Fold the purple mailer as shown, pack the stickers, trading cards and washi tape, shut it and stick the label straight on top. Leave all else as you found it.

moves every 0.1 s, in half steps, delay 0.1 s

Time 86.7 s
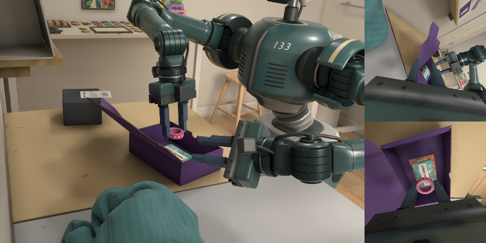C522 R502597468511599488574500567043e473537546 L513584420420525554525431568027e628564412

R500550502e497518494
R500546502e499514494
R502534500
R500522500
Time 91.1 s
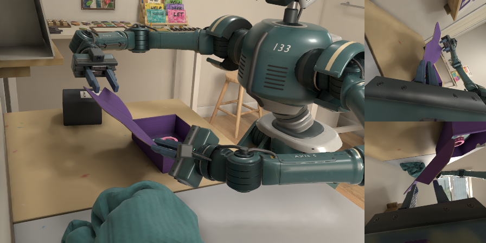C522 R458576484548533419585507553040e465568596 L491592438427510567542429556000e606578412

L502498502513520519500e469524508
L507496505499514520500
L509492509483506524500
L514490512476500529500
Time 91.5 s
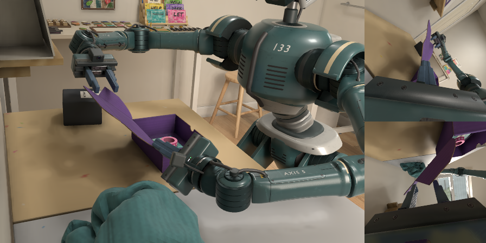C522 R458576484548533419585507553040e465568596 L492591439433500575556435550000e602581413

L514490512474498530500
L513490510476500529500
L514490512475500527500
L516494512475500527500
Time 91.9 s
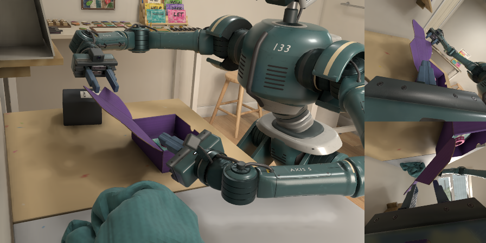C522 R458576484548533419585507553040e465568596 L495589442433500574569462562000e606582413

L516494514474500530500
L516496514474500530500
L516496514475500527500
L516498514475500527500
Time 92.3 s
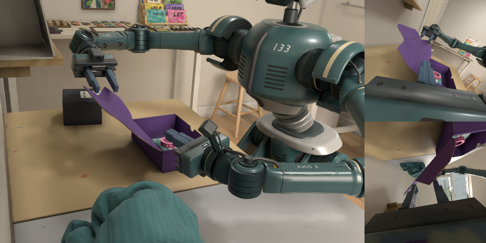C522 R458576484548533419585507553040e465568596 L499587445433500574574490567000e610584413

L514500512477500527500
L509500507486500518500
hold
hold
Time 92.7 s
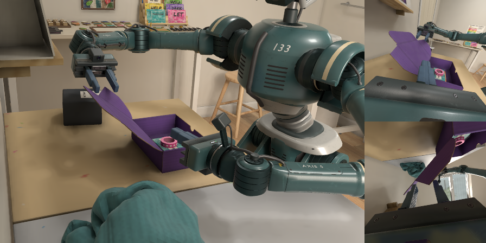C522 R458576484548533419585507553040e465568596 L501587447433500574574507567000e612585414

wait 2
R496466533 L526464515500500500536e527476494
R492438560 L548436526e549458491
R494448549 L539448521e538468495
R498486516 L513484506e512490498
